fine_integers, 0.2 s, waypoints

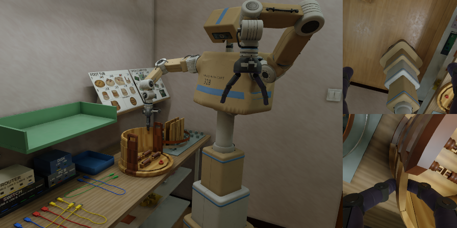R 237 -496 204, 2 3 -100, 55 83 3, 7, tips 0 -11 145, 0 13 146. L 336 400 561, 0 0 -100, 77 -64 0, 126, tips 0 75 146, 0 -74 147. Base. Camera 1030 982 716, -54 -81 -24, -84 55 2
23699,-49559,20388,9047,30016,531,673,0,-1067,14475,0,1267,14576,33560,40005,56101,28465,13272,6,12610,0,7455,14602,0,-7404,14655,0,0,0

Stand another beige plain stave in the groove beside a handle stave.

23749,-49486,20339,9053,30028,404,0,0,1881,12642,0,-3126,11378,33537,40015,56102,28455,13270,11,12610,0,7457,14601,0,-7406,14654,1,3,1
